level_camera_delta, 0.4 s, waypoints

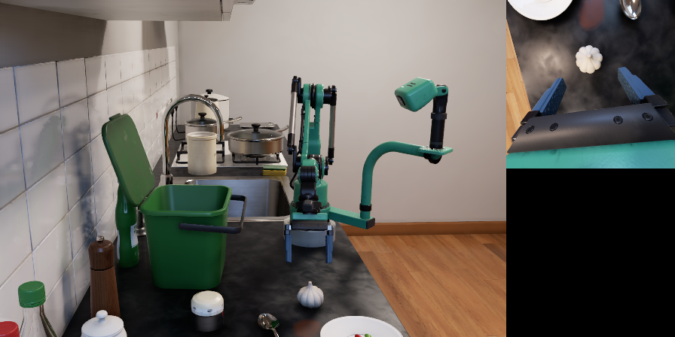R 121 452 1045, -1 90 -43, -100 -4 -6, 76. Camera 540, 0 24 97, 100 0 0

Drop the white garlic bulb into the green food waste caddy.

R502563464499501498500
